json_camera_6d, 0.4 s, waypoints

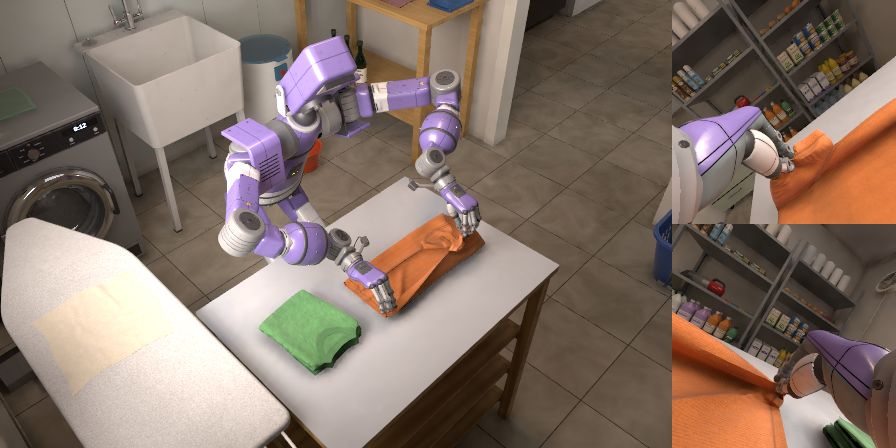R 144 214 1603, 47 87 15, 40 -5 -92, 0, tips 14 41 125, 22 52 126, 2 51 125, -12 47 122. L 368 22 1716, 28 86 43, -55 -22 81, 0, tips 15 -36 125, 22 -49 125, 5 -49 127, -13 -47 122. Base. Camera 2102, -3 -74 -67
{"right": {"position": [0.144, 0.214, 1.603], "rotation": [0.790, -0.489, 0.369, 0.397, -0.050, -0.916], "gripper": 0.000, "thumb": [0.014, 0.041, 0.125], "index": [0.022, 0.052, 0.126], "middle": [0.002, 0.051, 0.125], "ring": [-0.012, 0.047, 0.122]}, "left": {"position": [0.368, 0.022, 1.716], "rotation": [-0.790, 0.457, -0.409, -0.547, -0.222, 0.808], "gripper": 0.000, "thumb": [0.015, -0.036, 0.125], "index": [0.022, -0.049, 0.125], "middle": [0.005, -0.049, 0.127], "ring": [-0.013, -0.047, 0.122]}, "base": [0.000, 0.000, 0.000]}

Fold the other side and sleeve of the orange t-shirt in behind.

{"right": {"position": [0.139, 0.213, 1.608], "rotation": [0.787, -0.496, 0.365, 0.377, -0.082, -0.923], "gripper": 0.000, "thumb": [0.020, 0.078, 0.105], "index": [0.018, 0.028, 0.115], "middle": [0.005, 0.040, 0.119], "ring": [-0.012, 0.048, 0.122]}, "left": {"position": [0.348, 0.013, 1.740], "rotation": [-0.786, 0.466, -0.406, -0.513, -0.126, 0.849], "gripper": 0.000, "thumb": [0.020, -0.075, 0.105], "index": [0.018, -0.028, 0.114], "middle": [0.005, -0.036, 0.119], "ring": [-0.013, -0.048, 0.122]}, "base": [0.000, 0.000, 0.000]}
